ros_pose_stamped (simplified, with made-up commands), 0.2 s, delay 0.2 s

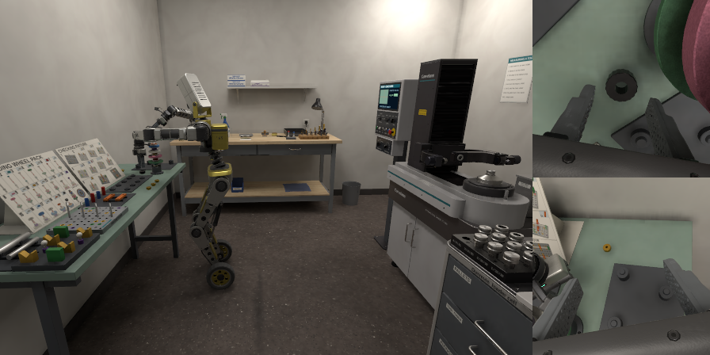R 433 -247 264, 75 16 -64, 21 -98 0, 86. L 486 -48 34, 0 0 -100, -52 85 0, 54. Base. Camera -49 2057 501, -16 -95 -27, -99 17 0
right_pose: {position: {x: 0.4328, y: -0.2469, z: 0.2637}, orientation: {x: -0.900, y: -0.095, z: -0.423, w: 0.044}}
right_gripper: {position: 0.0859}
left_pose: {position: {x: 0.4860, y: -0.0476, z: 0.0340}, orientation: {x: 0.272, y: -0.962, z: -0.002, w: 0.000}}
left_gripper: {position: 0.0544}
base: {forward: 0.0000, left: 0.0000, turn_left: 0.000}

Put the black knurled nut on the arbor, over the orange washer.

right_pose: {position: {x: 0.4330, y: -0.2469, z: 0.2636}, orientation: {x: -0.900, y: -0.095, z: -0.423, w: 0.044}}
left_pose: {position: {x: 0.4856, y: -0.0468, z: -0.0114}, orientation: {x: 0.272, y: -0.962, z: -0.002, w: 0.000}}
base: {forward: -0.0001, left: 0.0002, turn_left: 0.000}
